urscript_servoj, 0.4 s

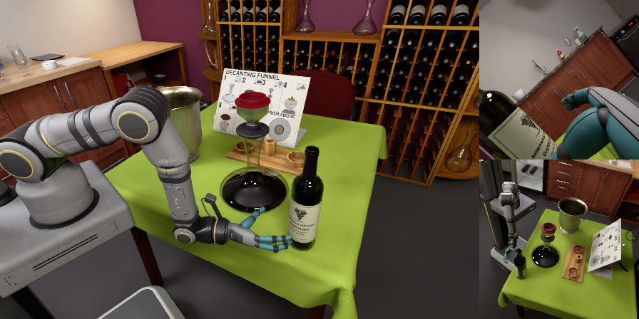R joints 46 65 2 114 6 -90 89, 423 -348 116, 97 -24 0, -24 -97 0, 81, tips 13 -17 100, 18 95 101, 3 95 102. Torso joints 554. Base. Camera 71 -647 611, 53 64 -55, 75 -66 -4
servoj([0.8043, 1.1419, 0.0328, 1.9923, 0.1005, -1.5666, 1.5452])
rq_move(0)
set_thumb([0.013, -0.017, 0.100])
set_index([0.018, 0.095, 0.101])
set_middle([0.003, 0.095, 0.102])
set_torso([0.554])
set_base([0.000, 0.000, 0.0000])

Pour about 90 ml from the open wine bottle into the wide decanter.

servoj([0.7779, 1.1619, 0.0591, 1.8830, 0.1370, -1.4876, 1.5015])
rq_move(1)
set_thumb([0.013, -0.016, 0.100])
set_base([0.000, 0.000, -0.0001])
